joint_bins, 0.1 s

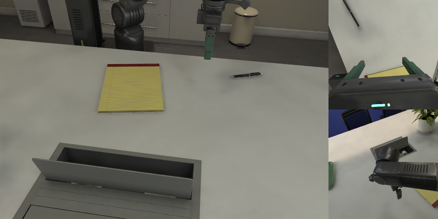R joints 41 33 65 0 81 -40, 431 -405 919, 0 0 -100, -1 -100 0, 110. Torso joints 280. Camera 388 -1189 1290, -9 77 -64, 99 14 3

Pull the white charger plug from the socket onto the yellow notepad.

133 129 128 128 126 131 255 128
